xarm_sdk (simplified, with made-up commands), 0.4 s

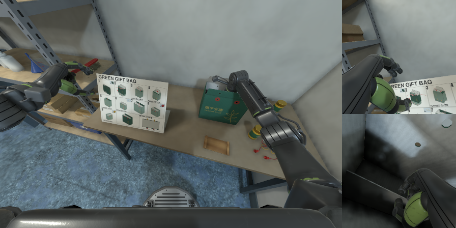R 602 -313 869, -34 14 -93, 86 -35 -37, 0, tips 17 37 106, 19 50 108, 6 45 63, -10 43 56, -22 42 51. L 449 293 1153, 64 -33 -70, -77 -17 -62, 58, tips 15 -10 124, 24 -83 126, 6 -83 125, -10 -41 66, -22 -39 59. Base. Head 0 50. Camera 100 1 1393, 64 0 -77, 0 -100 0
right.set_servo_cartesian([601.7, -313.3, 868.7, -158.2, 0.1, 67.7])
right.set_gripper_position(0)
right.move_thumb(17.0, 37.2, 106.2)
right.move_index(19.4, 49.8, 108.0)
right.move_middle(6.3, 45.1, 62.9)
right.move_ring(-9.8, 42.8, 55.5)
right.move_little(-21.9, 42.1, 50.6)
left.set_servo_cartesian([449.4, 293.3, 1153.0, -138.5, -20.9, -95.2])
left.set_gripper_position(514)
left.move_thumb(15.1, -10.1, 124.1)
left.move_index(23.8, -83.2, 125.8)
left.move_middle(6.0, -83.1, 124.8)
left.move_ring(-9.6, -40.7, 65.6)
left.move_little(-21.7, -39.4, 59.2)
base.move(0.0, 0.0, 0.0)
head.move(-0.1, 49.9)

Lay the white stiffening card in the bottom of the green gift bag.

right.set_servo_cartesian([601.8, -313.9, 864.9, -158.2, 0.2, 67.8])
right.move_thumb(18.0, 39.2, 105.2)
right.move_index(19.9, 47.8, 106.5)
right.move_middle(6.3, 45.2, 62.9)
right.move_ring(-9.9, 43.0, 55.2)
right.move_little(-21.4, 41.7, 50.9)
left.set_servo_cartesian([449.4, 293.2, 1153.0, -138.5, -20.9, -95.2])
left.move_thumb(15.2, -10.4, 124.9)
left.move_index(23.3, -82.2, 124.9)
left.move_middle(5.9, -82.5, 124.9)
left.move_ring(-9.6, -40.7, 64.9)
left.move_little(-21.6, -39.5, 59.3)
head.move(0.0, 49.9)
